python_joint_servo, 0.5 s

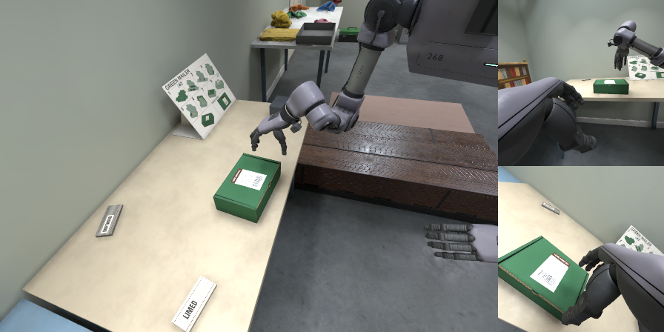R joints 2 7 123 -31 -110 58, 380 -397 188, 1 -2 -100, 31 -95 2, 87, tips 15 -4 124, 25 98 125, 5 98 125, -15 98 122, -38 96 106. L joints -9 18 121 78 -75 -24, 369 118 144, -17 -64 -75, -68 62 -38, 64, tips 15 -7 125, 24 -86 126, 5 -86 126, -14 -87 122, -36 -87 109. Torso joints 494. Base. Camera 899 -25 714, -54 -49 -68, -62 78 -7
right.servo_j([0.032, 0.129, 2.152, -0.535, -1.913, 1.015])
right.gripper.move(0.087)
right.move_thumb(0.015, -0.004, 0.124)
right.move_index(0.025, 0.098, 0.125)
right.move_middle(0.005, 0.098, 0.125)
right.move_ring(-0.015, 0.098, 0.122)
right.move_little(-0.038, 0.096, 0.106)
left.servo_j([-0.150, 0.306, 2.112, 1.363, -1.305, -0.418])
left.gripper.move(0.064)
left.move_thumb(0.015, -0.007, 0.125)
left.move_index(0.024, -0.086, 0.126)
left.move_middle(0.005, -0.086, 0.126)
left.move_ring(-0.014, -0.087, 0.122)
left.move_little(-0.036, -0.087, 0.109)
torso.move(0.494)
base.move(0.000, 0.000, 0.000)

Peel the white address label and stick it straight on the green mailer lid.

finish()
